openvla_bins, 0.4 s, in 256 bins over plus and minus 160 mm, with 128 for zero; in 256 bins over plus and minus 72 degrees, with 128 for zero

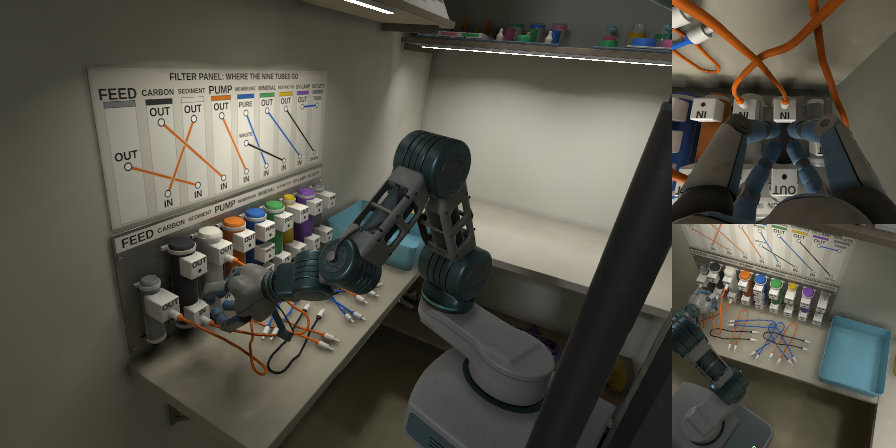R -238 160 806, -77 28 57, -64 -42 -65, 20, tips 0 -20 157, 20 0 157, 0 19 156, -18 0 156. Base. Camera 1472, 8 -91 -40

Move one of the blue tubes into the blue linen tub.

169 80 94 128 128 119 0 128 133 126 122 128 125 128 122 125 134 128 125 128 128 128
